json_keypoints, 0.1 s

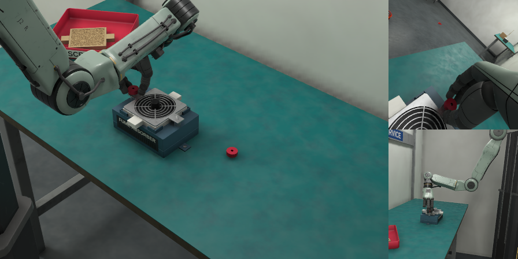R 512 -120 100, 0 0 -100, 19 98 0, 23, tips 19 35 149, 31 76 151, 8 77 150, -13 49 80. Base. Camera -693 -530 992, 76 16 -63, 21 -98 1
{"arm": {"points": [512.5, -120.0, 220.3, 508.1, -141.4, 100.4, 516.3, -99.4, 100.3], "thumb": [19.4, 34.8, 148.9], "index": [30.6, 76.4, 150.8], "middle": [7.8, 76.9, 149.8], "ring": [-13.3, 48.6, 79.9]}, "base": [0.0, 0.0, 0.000]}

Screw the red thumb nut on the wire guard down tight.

{"arm": {"points": [511.8, -120.2, 220.4, 502.7, -137.6, 100.4, 520.0, -103.4, 100.3], "thumb": [19.9, 41.2, 147.4], "index": [30.0, 70.9, 149.1], "middle": [8.3, 75.0, 148.8], "ring": [-13.3, 48.5, 79.3]}, "base": [0.3, 0.0, 0.000]}
